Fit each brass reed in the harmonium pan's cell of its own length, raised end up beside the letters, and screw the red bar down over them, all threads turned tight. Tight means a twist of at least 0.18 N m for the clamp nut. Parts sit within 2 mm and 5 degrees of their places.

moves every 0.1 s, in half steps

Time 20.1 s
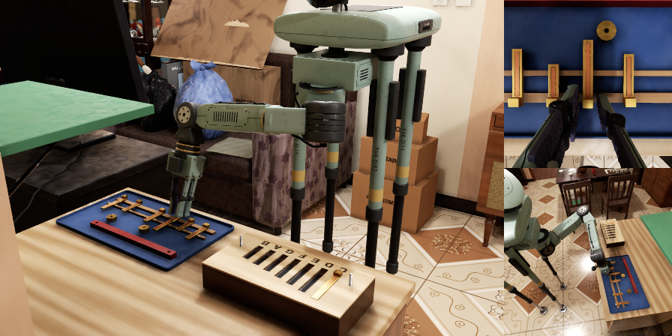C521 R451647556482595475419500558023e540580526

R500498500500500500477
hold
R500500500
hold
hold
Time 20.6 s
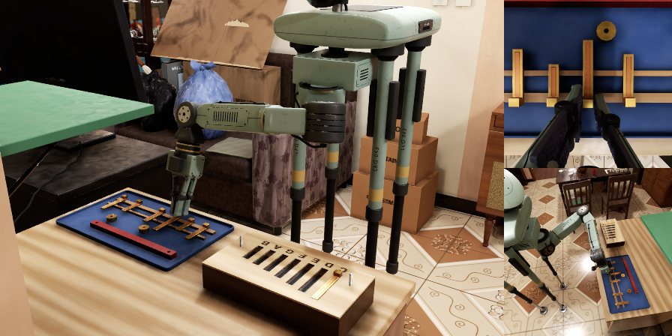C521 R451646556482595475419500558014e540580526

hold
hold
hold
R500484500
R504466496
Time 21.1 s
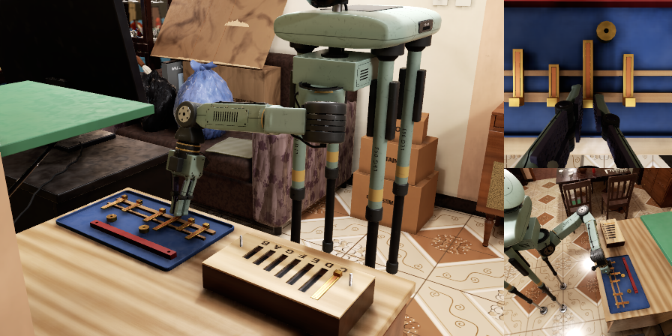C521 R451645556482595475419500558013e540580526

R519450480
R537446461
R558452441498500500500e585480505
R569462430
R574468426498500498500
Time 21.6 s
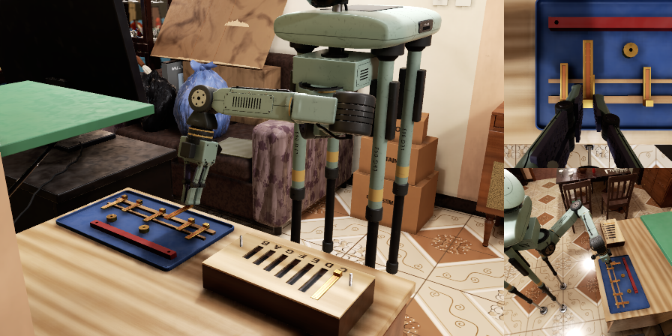C521 R463633544482595474419500558013e558576527

R576470424498500496500
R574470422496500498500e592502521
R576472422496500498500e590500527
R576476424496500498500e582506528
R578478422e574514528
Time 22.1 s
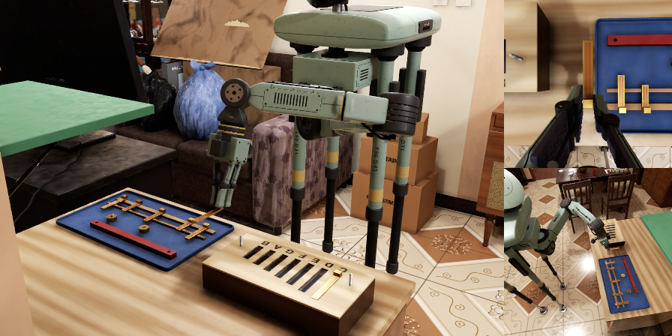C521 R483625524483594472419503559013e583578533

R578482420496498498500e568516529
R580490417e565516531
R580494417496500498500e561518531
R580498419496500498500e555520530
R580500419496500496500e548518528
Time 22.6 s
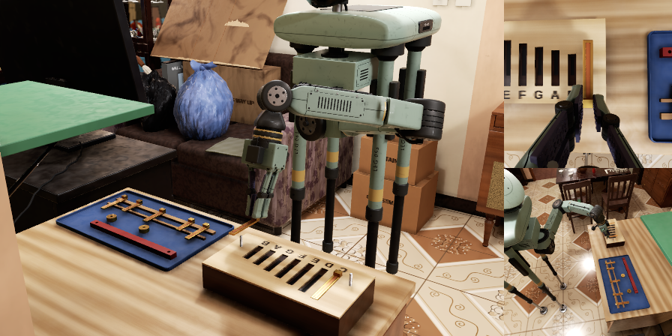C521 R504622502484594469419505559013e600583541

R580500419e540518525
R580500419496500498500e534518523
R578500422e530514522
R578500422496500498500
R574502424
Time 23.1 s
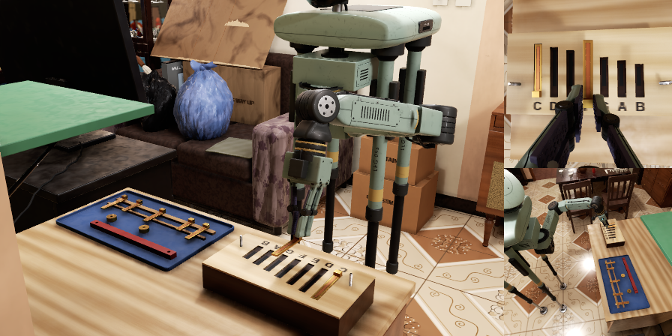C521 R525622481485593467420508559013e609588547

R559518439496498498500
R543534456e510522505
R520536478e508514505
R509530491
R500516500
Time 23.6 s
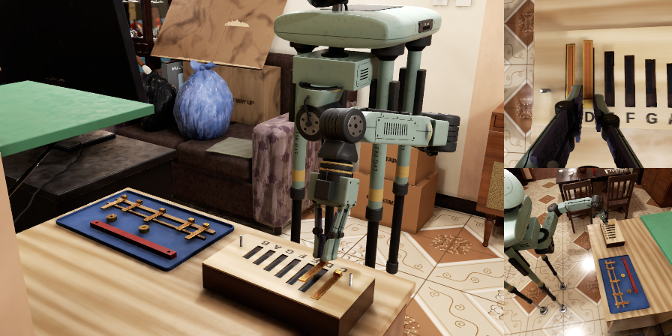C521 R535630471486593466419509558013e612593548

hold
hold
hold
R500502500
R500506500
R500510500
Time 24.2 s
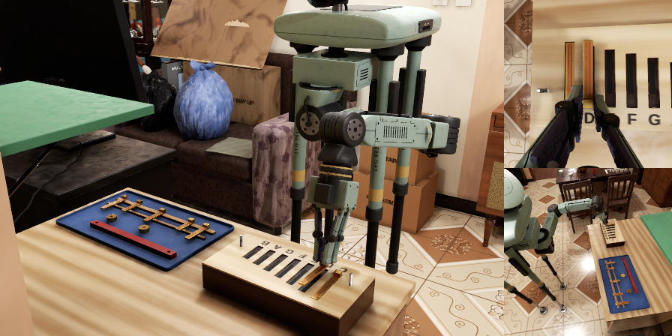C521 R535631471486593466419509558013e612594548

R500510502
R500510502
R500508502
R498506504
R500504502504500502500
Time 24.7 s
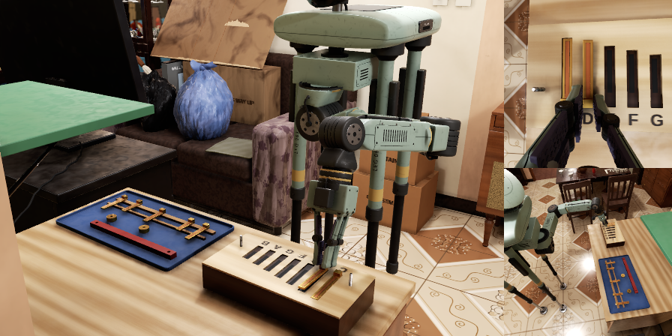C521 R535633472486593466419509558013e613595549

R500502500508500505500
R502504498510500505500
R502504498512500505500
R500502498510500503500
hold
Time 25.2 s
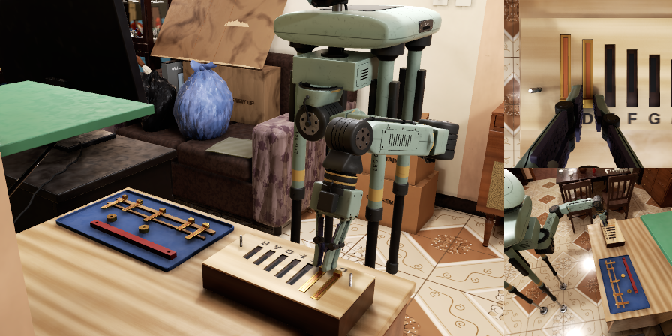C521 R536634471482595475419500559013e611597547

R500500500
hold
R500500500500500500510
R500500500500500500506
hold
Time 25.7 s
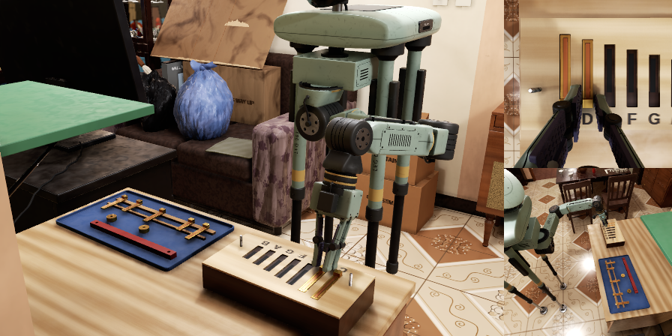C521 R536634471482595475419500559019e611597547

hold
hold
R500488500
R500472500
R489452509e494470498
R474442524500500500511e492462499
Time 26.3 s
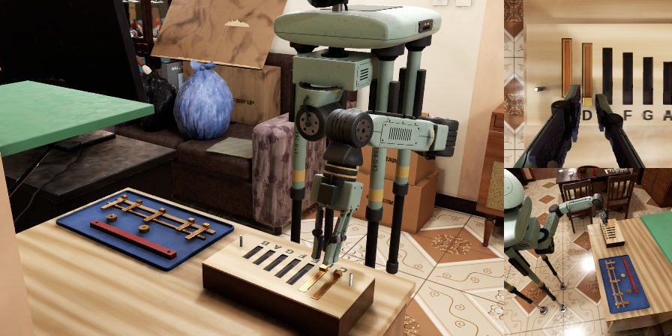C521 R535628472482595474419500559019e610593547

R450454546e488466495
R431480564e485478491
R420496573e483486487
R418500575500500502500e477486484
R416500577e470486480
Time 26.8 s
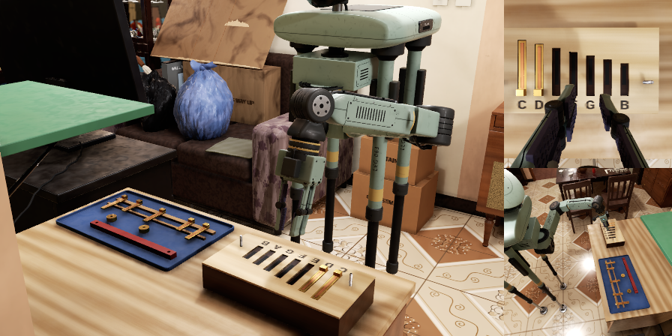C521 R517622488482595474419501559030e606587544

R418502575e466482479
R418502575
R416500577
R416500577500500502500e446478472
R418504575e440476473
